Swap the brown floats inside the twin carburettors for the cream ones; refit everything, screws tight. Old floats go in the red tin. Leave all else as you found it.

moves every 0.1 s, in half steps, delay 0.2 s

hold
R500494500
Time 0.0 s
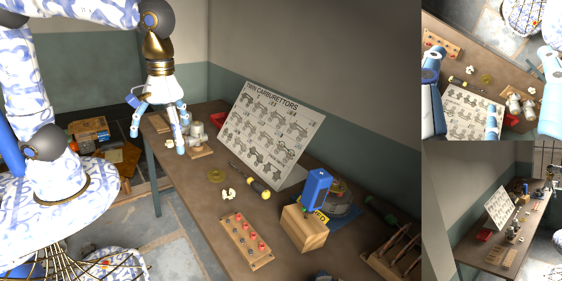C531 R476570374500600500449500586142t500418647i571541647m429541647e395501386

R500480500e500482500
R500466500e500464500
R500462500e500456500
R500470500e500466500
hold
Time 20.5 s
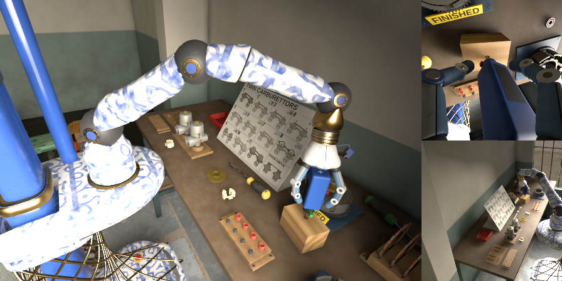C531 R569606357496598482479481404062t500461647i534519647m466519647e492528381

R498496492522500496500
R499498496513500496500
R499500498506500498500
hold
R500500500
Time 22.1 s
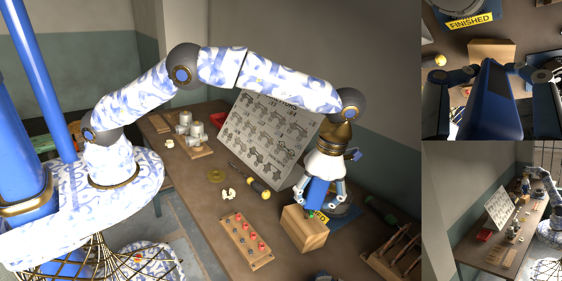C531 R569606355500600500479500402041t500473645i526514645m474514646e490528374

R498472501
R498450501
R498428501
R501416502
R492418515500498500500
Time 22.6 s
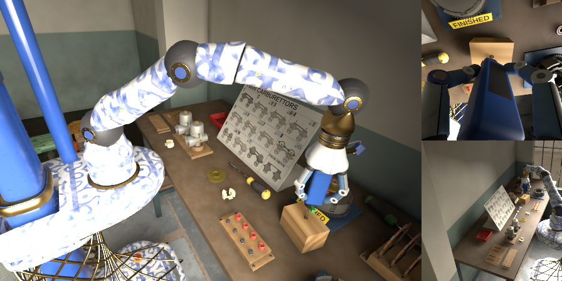C531 R568598355500600500479500402041t500473645i526514645m474514646e489526375

R477430537i461480474m539479473e477464513
R462444567
R452460590
R444472605
R441474608501498502500
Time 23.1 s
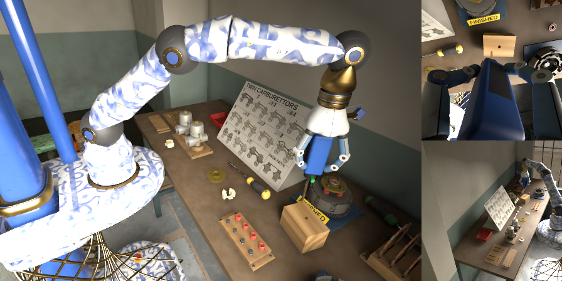C531 R563579366501600500480500402041t500473645i526514645m475514646e480515381

R443472607
R443472607
R443474607
R443472607
R444472605502498499500
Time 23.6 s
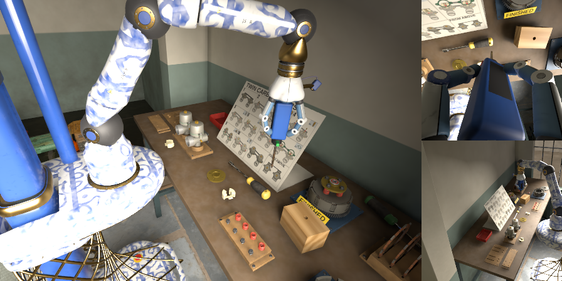C531 R547573395500600499481499402041t500473645i526514645m474514646e464502393

R447474600
R455478585e475490513
R464484566
R477488544501500502500i461481473
R487490527
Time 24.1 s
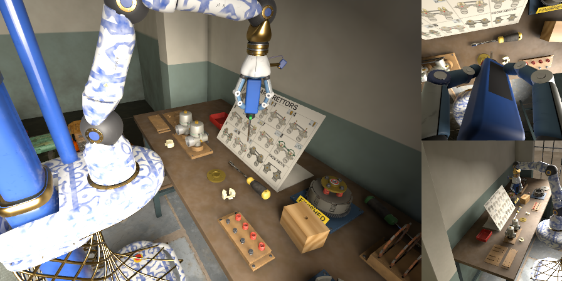C531 R533566421501600500481500402041t500473645i526514645m474514646e454498398

R495494512
hold
R498498501
hold
hold
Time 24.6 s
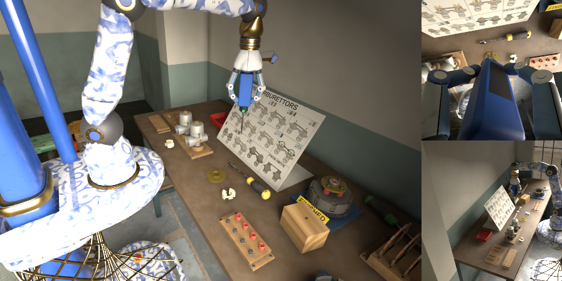C531 R531565427500600500481500402041t500473645i525514645m474514646e454497399

B499502500
B497508500
Rm540480472 B494515500
B490523500
B487530500
B486535500
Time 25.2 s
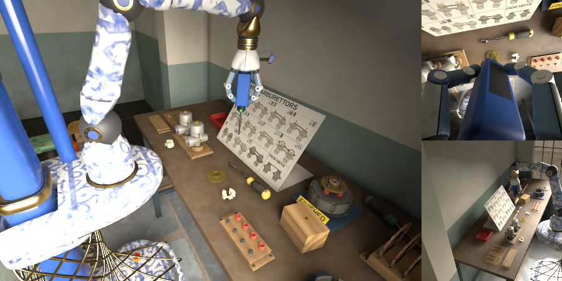C531 R527565429500600500482500402041t500473645i525514645m474514646e448497403

B485538500
B484539500
B484539500
B485537500
B487533500
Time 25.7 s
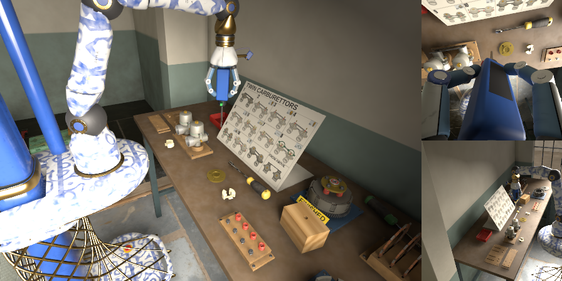C531 R509565442500600500482500402041t500473645i526514645m475515646e431497416

B489527500
Rt500528486i460481473 B491520500
B495513500
hold
hold
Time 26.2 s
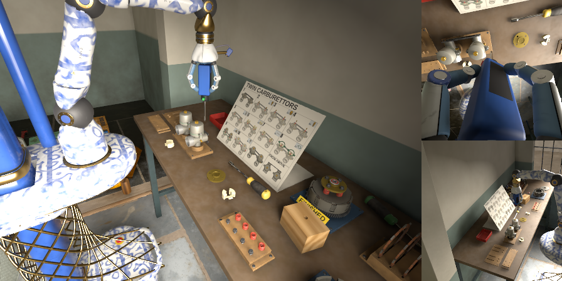C531 R496565452500600500482500402041t500473645i525514645m474515646e419497425

hold
hold
hold
hold
hold
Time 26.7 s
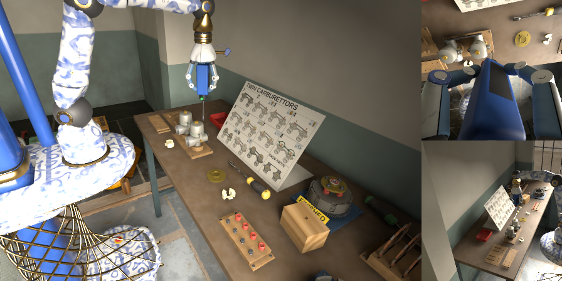C531 R496565453500600500482500402041t500474645i525515645m474515646e419497425

hold
R499510502
R497524503
R497536503
R497538505
R497532505
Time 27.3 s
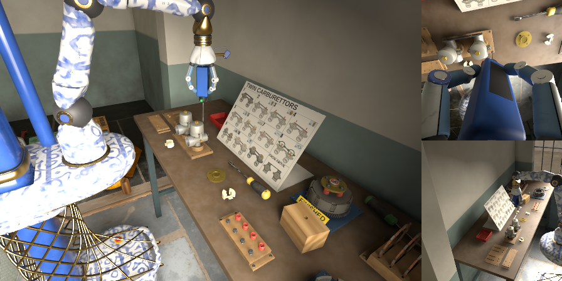C531 R496569453500600500482500402041t500474645i525515645m474515646e419497425

R497524503
hold
Rt500527486i460482472m541480471
R500498500
hold
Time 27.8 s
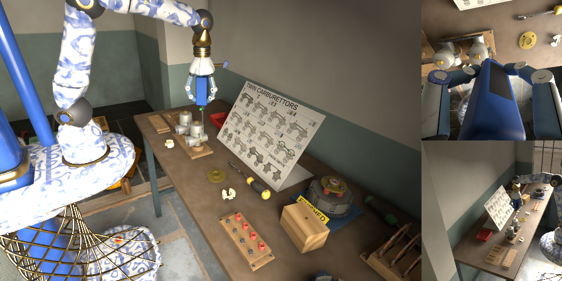C531 R495576454500600500482500402041t500474645i525515645m474515646e420498425

R498500501
R494508502
R490518503
R492522502
R496522499
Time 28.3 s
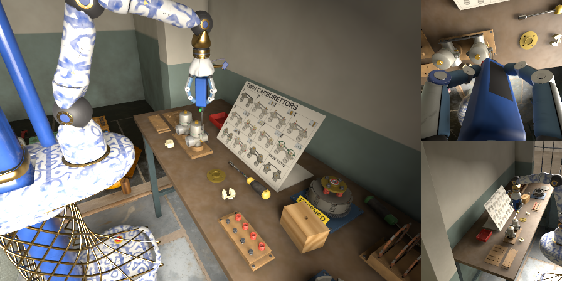C531 R494579454500600500481500402041t500474645i525515645m474515646e419498426

R498522499
R500518500
R500518500t500526488i460481472
Rt500528485i463477474m539478473
hold
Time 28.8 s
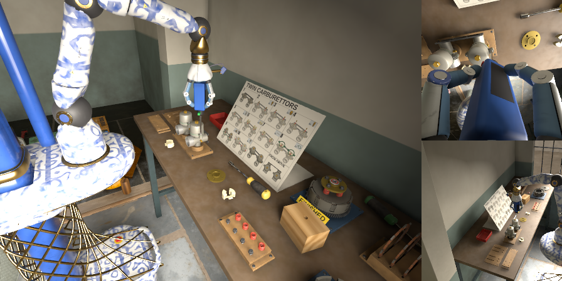C531 R493582454501600500481500402041t500474644i525516645m474515645e420497426

hold
hold
R502516501
hold
R500516500
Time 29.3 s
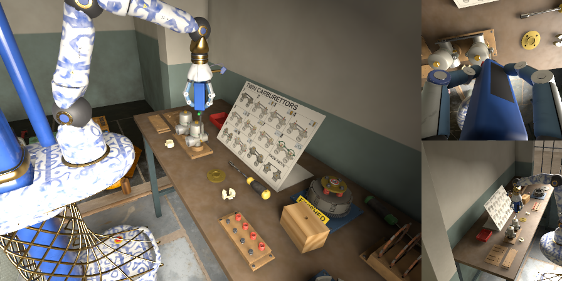C531 R493582454501600500481500402040t500474644i525515645m474515645e420498426

R500516500
hold
hold
hold
hold
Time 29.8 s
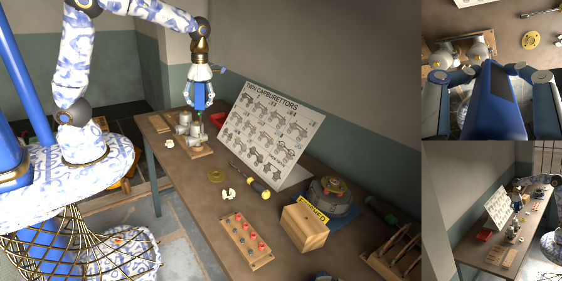C531 R493581454501600500481500402040t500474644i525515645m474515645e419498426

hold
hold
R502516501
hold
hold
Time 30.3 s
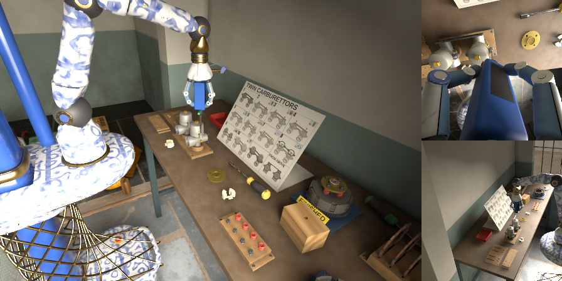C531 R493581454501600500481500402040t500474644i525515645m474515645e420498426

R500518500
hold
hold
hold
hold
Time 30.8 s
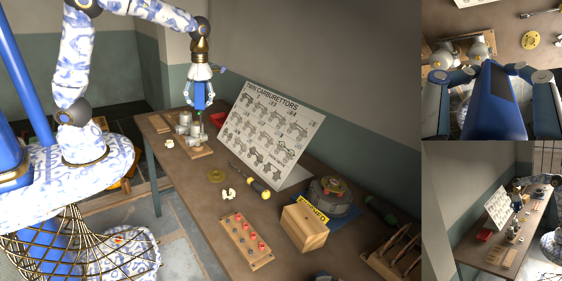C531 R493581454501600500481500402040t500474644i525515645m474515645e419498426

R500514500
R500502500
R502488499
R502478499
R498474501
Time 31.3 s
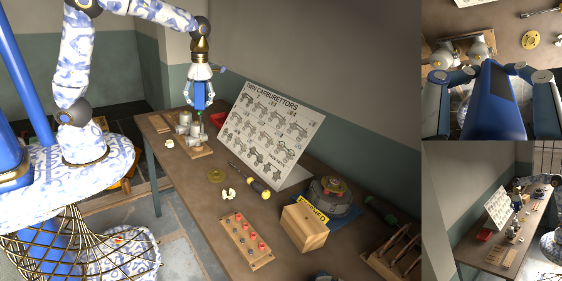C531 R493580454500600500481500402041t500474644i525514645m474514645e419498426

R498484501
hold
hold
hold
R500478500
R497460503
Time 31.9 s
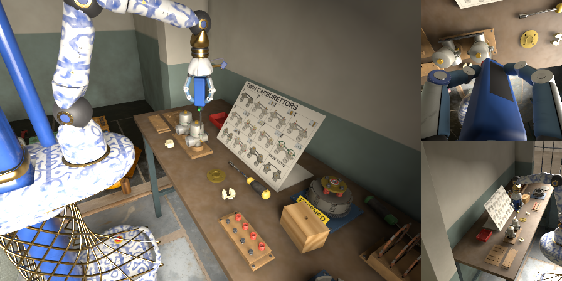C531 R493577454500600500482500402041t500474644i525514645m474514645e418497426

R487454522
R477458544
R467474561
R461494567
R469520554
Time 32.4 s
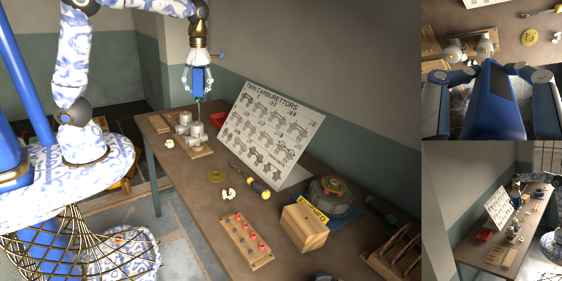C531 R490568461500600500482500402041t500474644i525514645m474514645e415496428

R484540531
R493544512
R497534505
R498518501
hold
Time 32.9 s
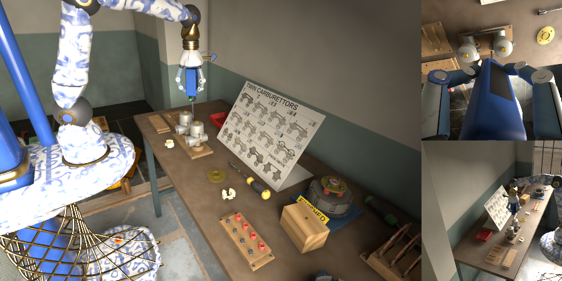C531 R484575471500600500482500402041t500474644i525514645m474514645e416497430

hold
hold
R500508500
R500518500
R500520500
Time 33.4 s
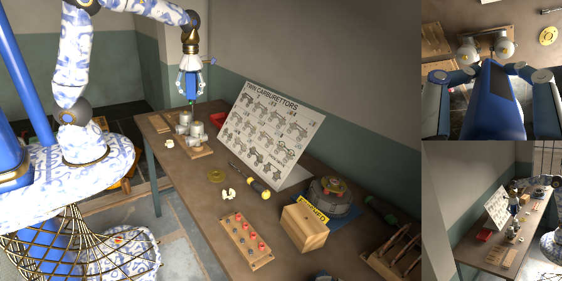C531 R484578471500600500482500402041t500474644i525514645m474514645e416497430

R500518500
R500516500
R499516498
R499516498
hold
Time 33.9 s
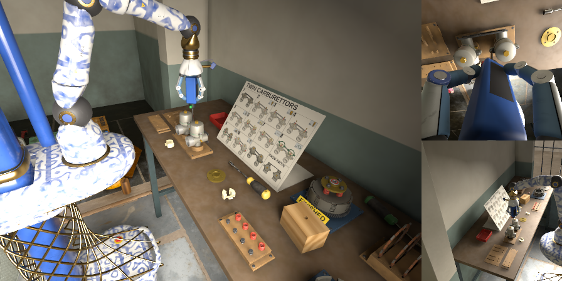C531 R484582471501600500481500402040t500474644i525515645m474514645e417497430

hold
hold
hold
hold
hold
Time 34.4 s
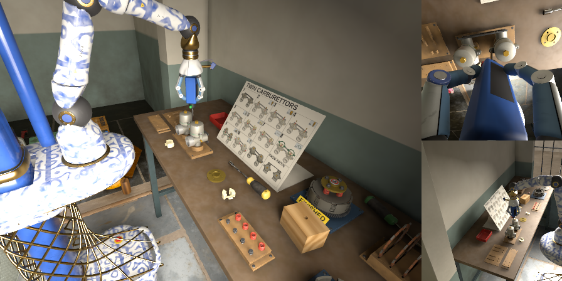C531 R484582471501600500481500402040t500474644i525515645m474515645e417497430

R500514500
hold
hold
hold
hold
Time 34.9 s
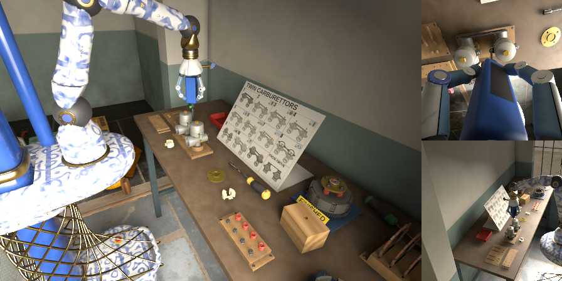C531 R484581471501600500481500402040t500474644i525515645m474515645e417497430

hold
hold
R502516501
hold
hold
